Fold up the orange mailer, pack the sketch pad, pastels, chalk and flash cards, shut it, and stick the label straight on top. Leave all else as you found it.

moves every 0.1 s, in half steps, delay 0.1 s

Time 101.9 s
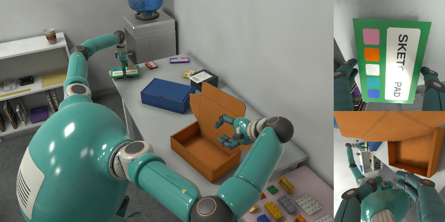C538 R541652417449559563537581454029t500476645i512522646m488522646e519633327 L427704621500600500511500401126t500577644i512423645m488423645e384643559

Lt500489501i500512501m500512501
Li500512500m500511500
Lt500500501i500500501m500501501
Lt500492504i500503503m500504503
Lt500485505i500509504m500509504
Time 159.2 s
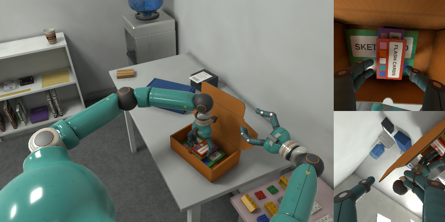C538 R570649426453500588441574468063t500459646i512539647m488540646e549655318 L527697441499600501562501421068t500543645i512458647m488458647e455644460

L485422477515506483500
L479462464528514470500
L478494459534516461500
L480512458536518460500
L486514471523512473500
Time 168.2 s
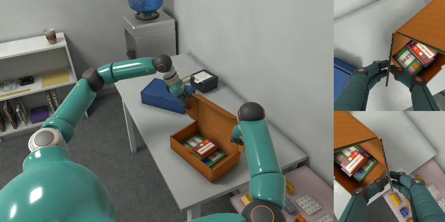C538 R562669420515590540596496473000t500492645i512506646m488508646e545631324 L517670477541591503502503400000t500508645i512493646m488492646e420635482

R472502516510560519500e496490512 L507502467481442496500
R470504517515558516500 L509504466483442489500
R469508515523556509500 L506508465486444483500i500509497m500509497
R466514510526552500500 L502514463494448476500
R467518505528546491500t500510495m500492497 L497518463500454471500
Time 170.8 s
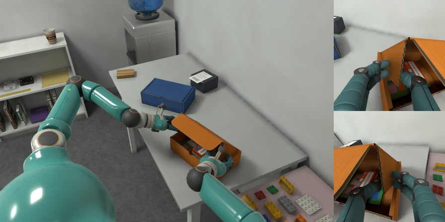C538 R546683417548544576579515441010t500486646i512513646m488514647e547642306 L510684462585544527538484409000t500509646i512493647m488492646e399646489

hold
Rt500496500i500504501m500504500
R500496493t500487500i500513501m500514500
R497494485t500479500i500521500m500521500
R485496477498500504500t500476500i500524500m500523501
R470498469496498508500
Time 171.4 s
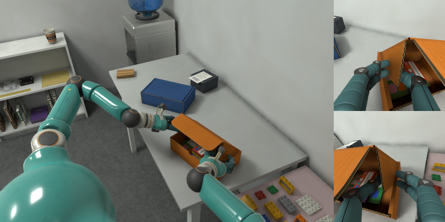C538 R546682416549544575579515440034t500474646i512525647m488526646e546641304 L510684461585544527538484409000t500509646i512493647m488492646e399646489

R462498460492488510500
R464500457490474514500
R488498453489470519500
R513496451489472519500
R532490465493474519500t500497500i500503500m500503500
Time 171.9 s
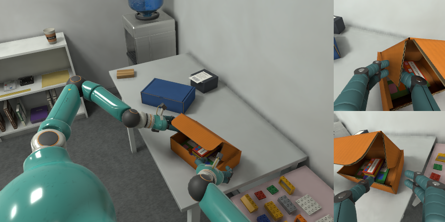C538 R538683405531555577585520452067t500458646i512541647m488541647e541637289 L510684461585544527537484409000t500509646i512493647m488492646e399646489

R548488490498480518500
R558490508497484517500e499488503
R559492514497484517500e508494516
R558492515497484517500e514508522
R565494522496480519500e526524543
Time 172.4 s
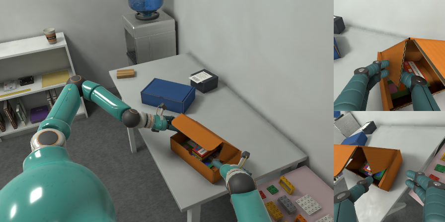C538 R552680402504562579588534468072t500455646i512544647m488544647e538635284 L510684461585545527537484409000t500509646i512493647m488492646e399646489

R571492532495476522500e535532563
R571490539495476525500
R555494548497478524500
R536500555498480523500
R530504560499480520500
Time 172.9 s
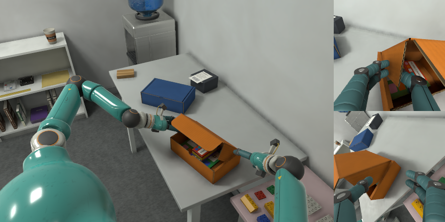C538 R566678411476562574585551484072t500455646i512544647m488544647e546642301 L510684461585545527538484409000t500509646i512493647m488492646e399646489

R526502562498482518500
R506508575497484517500
R484510592497486514500
R462516599497492509500
R439518597
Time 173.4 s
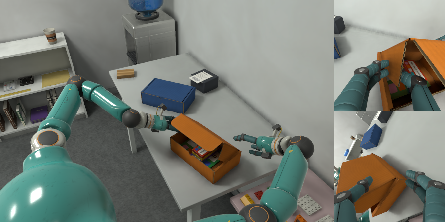C538 R568680430452557566575566498072t500455646i512544647m488544647e546650336 L510684461585545527538484409000t500509646i512493647m488492646e399646489

R426522594500500500500e481500548
R420522593e480500549
R436516571501502497500t500501500i500499500m500499500
R464512529498504494500 Lt500487493m500508497
R487506499 Lt500493497i500503499m500504499
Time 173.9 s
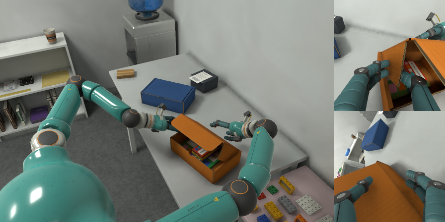C538 R549685455450557565575566498072t500455646i512544647m488544647e541651352 L510684461585545527538484409000t500509646i512493647m488492646e399646489

Lt500501500i500500501m500501500
Lt500502500i500499500m500499500
Lt500503500i500497500m500497500
Lt500503499i500496499m500496499
Lt500505500i500493500m500494500
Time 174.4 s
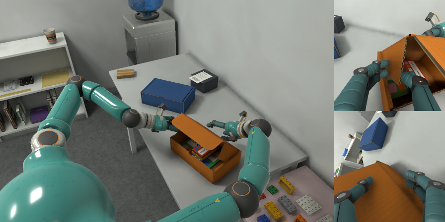C538 R547686455453559566576565497071t500456646i512543647m488543647e542651350 L510684461585545527537484409004t500511646i512491647m488491647e399646489

Lt500504500i500494500m500494500
Li500496500m500495500
Li500499500m500499500
hold
L496498501t500505500i500496500m500496500
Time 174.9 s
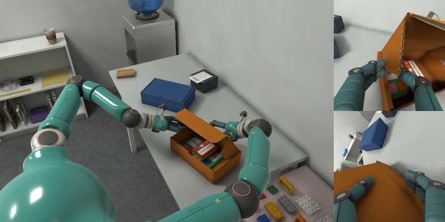C538 R547685455453559566576565497071t500456646i512543647m488543647e542651350 L510684461585545527537484409015t500516646i512484647m488484646e400646489

L489494502m500496500
R499500498 L478494495499500503500
L467496483498500504500
L458498473493508507500
L453500469489520512500
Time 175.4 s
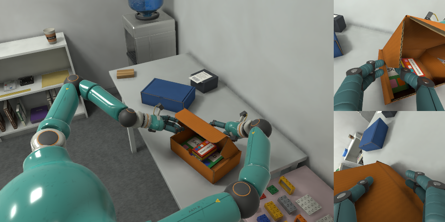C538 R547685455453559566576565496070t500456646i512543647m488543647e542651350 L505683460584547526538484409023t500521646i512480647m488480647e396644489

L451498484487528513500
L454496511485530514500e411458482
L458490530484526513500t500496500i500503500m500502500
L469456530485504522500t500495500i500505500m500505500
L477418520488478537500
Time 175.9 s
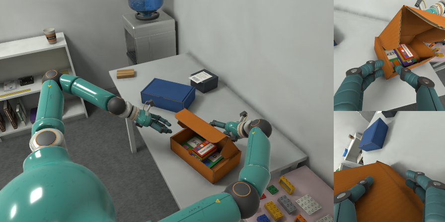C538 R547685455453559566576565496070t500456646i512543647m488543647e542651350 L492683459581558501519476405023t500520646i512481647m488480647e376636485

L482400505489468545500t500496499i500503499
L484400498490466547500t500499500e572442493
L510418475490472547500i500501500m500501500e607436487
Rt500499499 L542440448488480544500e639440478
L566466430488488537500e646450467
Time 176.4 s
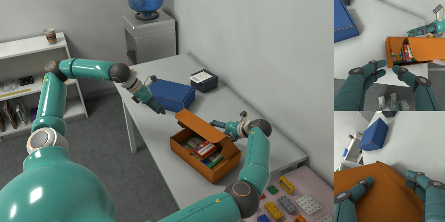C538 R547685455453559566576565496070t500456646i512543647m488543647e542651350 L488659460552585510550479416013t500516646i512485646m488485647e390622483

L577480421488494529500e641462455
L579488420489498527500e631472445
L579490420489498524500
Rt500500501 L578500418493498514500
L572510417496500505500
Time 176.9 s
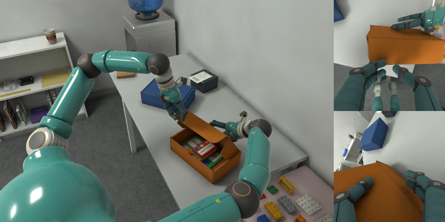C538 R547686455453559566576565496071t500455645i512543647m488543647e542651350 L508654438524597501560486421013t500516646i512486647m488485647e427613469

L546510443
L517504479
hold
hold
R495500496498504504500 L509502506
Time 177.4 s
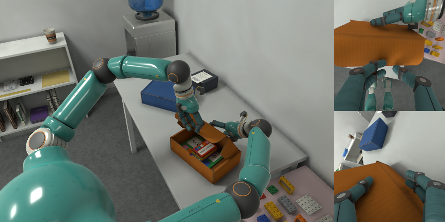C538 R547685455453559566576565497071t500456646i512543647m488543647e542651350 L518655426522598500560486421013t500516646i512486647m488485647e440613461

R491500494496508508500t500501500 L517508508
R494500494 L511522502
R496502498501500497500 L501534497
R497502499501496494500 L496538498
R497502499501496494500 L496536498
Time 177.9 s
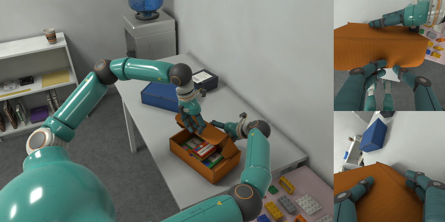C538 R546685454454559566574566493069t500457646i512543647m488543647e543650347 L520660427522598500560486421013t500516646i512486646m488485647e441616462

R499502498501496494500 L499534498i500499500
R499502498501496494500 L500532500e501506504
R499502498501496494500 L502532503
R499502498503496493500 L505530504500500500500i500498501
R499502498503496493500 L509532506
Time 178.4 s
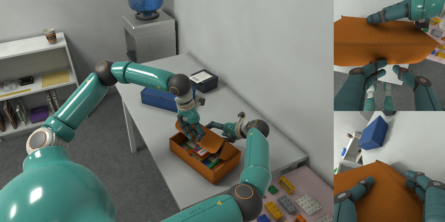C538 R545686454454560565577563496069t500457646i512543647m488543647e543650347 L519668426522597500560486421013t500516646i512487646m488485647e441618463

R497502499501496494500 L510530508i500497502
R497502499500496493500 L511528510
R497502499500494493500t500499500 L511524510i500496502
L510514508
R499504498501498497500 L505506504i500496502
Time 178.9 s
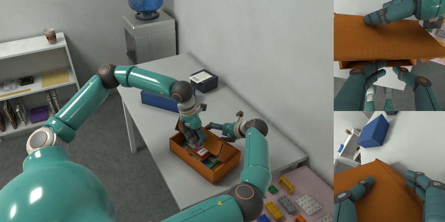C538 R545686454455562564581558500070t500457646i512543647m488543647e543649347 L522676428522598500560486421013t500516646i512487646m488485647e443622464

hold
Li500496502
R496504498t500501500 L501504502i500496501
R491504497500492493500i500499500m500499500 L495518492500498500500
R488506496502486484500 L486532483500494500500
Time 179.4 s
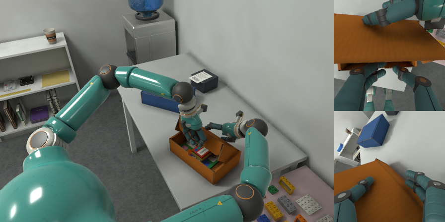C538 R545686453456562565582558500070t500456646i512543647m488543647e543649346 L522676428522598500560486421013t500516646i512486647m488485647e443622464

R487508494504486481500t500499500 L485538484
R489510495504488481500t500499500i500499500m500499500 L487540487
R491510494503490479500 L488538489
R492510496503492479500i500499500m500499500 L487532492i500499500
R494510494503492479500 L487522492
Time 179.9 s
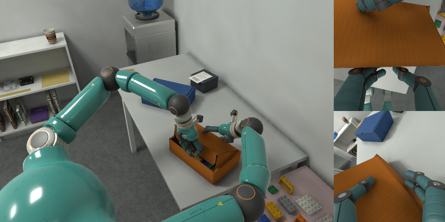C538 R543687453460567563589544510067t500458645i512542647m488542647e544647345 L518686424522598500562486423014t500516646i512484647m488485647e443625466

R494512494503494479500t500498500 L489512490
R495512496501496487500 L494504494i500501500
Li500501500
hold
Li500502499
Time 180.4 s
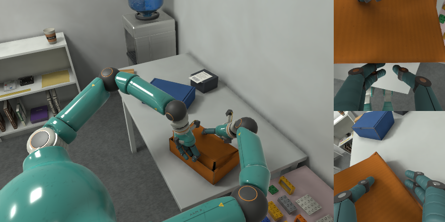C538 R542687452467569564594532514067t500458645i512542647m488542647e544645343 L516689422522598500562486423015t500516646i512483647m488485647e442626467

R495510496499498496500t500500501
R495512496501496490500t500499500i500499500m500499499 L499498498i500503499
R492514496501494483500t500500501m500500499 L494498494
R492518496503496476500t500499500i500498500m500499500 L489496490e498490497
R492516496506496472500t500501500i500499500 L483490489500498500500t500501500i500500499m500499500e488482500
R495512496507498474500t500504500i500497500m500496500 L466460496497490495500i500499500
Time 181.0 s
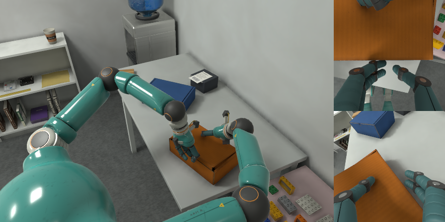C538 R541689452473571565596522516065t500459646i512541647m488541646e544643341 L514689421522597500562486423013t500516646i512486647m488485647e442625466

R495516496505498478500t500501500i500499500m500498500 L455432508492480488500i500498500
R498520497501500483500t500499500m500499500 L471444550490472485500
R501518497498500489500t500504500i500496500m500496500 L496476589489468483500
R507484493494502494500t500512500i500488500m500488500e495474496 L511496608488466482500
R514448481490508499500i500488500m500488500e492454491 L515502610489466483500
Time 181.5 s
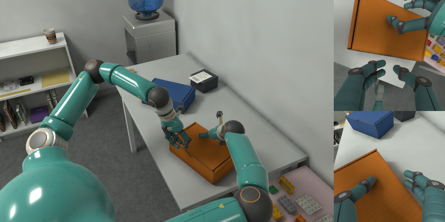C538 R541688452484571569598506517061t500461645i512539647m488539646e545639338 L508677430533594500574474438015t500517646i512484646m488484647e427620474

R519440452484524508500t500512500i500488500m500501500 L514502608491468482500
R522466416473538518500t500511500i500488500 L513500607491468482500
R523484401467544522500t500511500i500488500 L515502607491468482500e455518520
R523488401465546523500t500501500i500499500m500495500 L515502607491468482500e462516515
R523490401465546523500t500503499i500497499m500488499 L514502608491468482500e468518514
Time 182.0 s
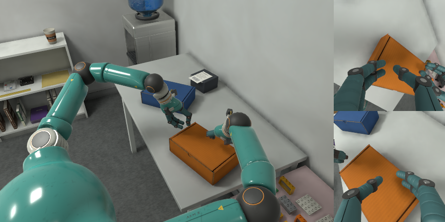C538 R546679435491582556598518489032t500479645i512521647m488536647e543627328 L512678460548588503583455467016t500517646i512484646m488484647e412627482

R523490401466544525500t500504500i500495500m500493500 L514502608491468482500e472518511
R524490403466544525500t500504500i500495500m500489500 L515502607491468482500e479518509
R524492403465544523500t500503501i500496500m500488500 L515502607491468482500e490516507
R524490403465546523500m500488500 L515502607491468482500
R523490408468542524500t500504499i500496499m500499499 L514502605490468481500
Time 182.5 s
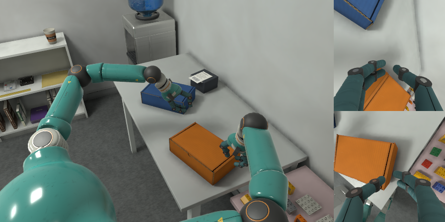C538 R552676407490595531578527443019t500483645i512516647m488522647e541621316 L516678491560579512580440498016t500517646i512484646m488484647e406632485

R515496442480526513500t500501500i500499500m500498500 L516502604490468481500
R505500482493508504500t500503499i500498499m500498499 L515502600492470484500
Rt500505498i500497499m500494499 L507502562496480491500
Rt500499500i500501500m500501500 L503500519499492496500
Rm500499501
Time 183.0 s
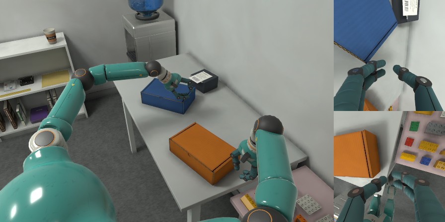C538 R555675394485597519561525425008t500488644i512512646m488515646e541620312 L520678517567571522567430523016t500517646i512484646m488484647e408637486

Ri500502501
R500500500
hold
B502502500
B507507501
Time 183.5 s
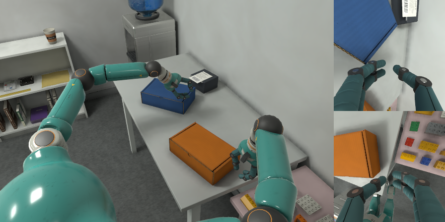C538 R555675394485597519561524425013t500485645i512515647m488515647e541620312 L520678516567571523567429523016t500517646i512484646m488484647e408637486

L499502503 B515514502
B522521503
B528527503
B531531504
B533532504
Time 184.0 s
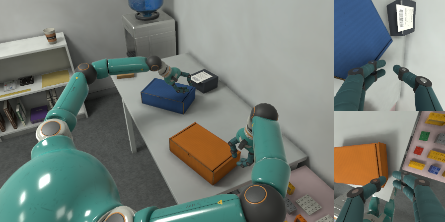C538 R557675410485597519562525426013t500485645i512515647m488515647e543620325 L520678532566571524567429524016t500517646i512484646m488484647e408637498

B533532504
B531530503
B527526503
B521520503
B514513502
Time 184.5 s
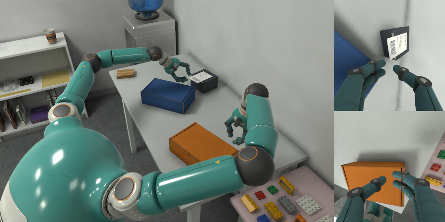C538 R558675436484597519563524426013t500485645i512515647m488515647e546620351 L520679558566571524566430525016t500517646i512484646m488484647e409637522

B506506501
hold
hold
hold
hold
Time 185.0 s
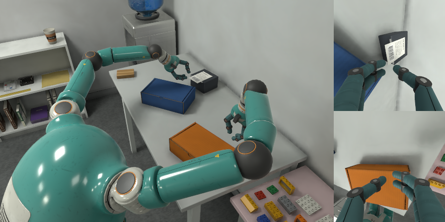C538 R558675439484597519563524427013t500485645i512515647m488515647e546620357 L520678560566571525566429525016t500517646i512484646m488484647e409637527

hold
hold
L495518525
L490538550
L489548560
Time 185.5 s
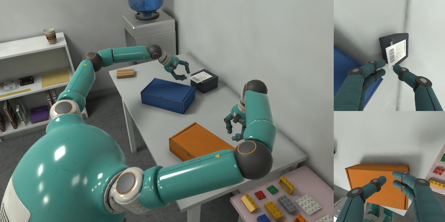C538 R559675439484597519563525427013t500485645i512515647m488515647e546620357 L519681564566571525567430525016t500517646i512484646m488484647e409638528

L490542554
L493524533502500499500
L498508511
hold
hold
hold
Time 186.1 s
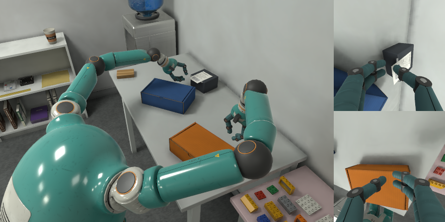C538 R559675440484597519563524427013t500485645i512515647m488515647e546620357 L518688574566571525566429525016t500517646i512484646m488484647e410644529

hold
L501498497
hold
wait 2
L511512505
L523520506t500499500i500501501m500501500
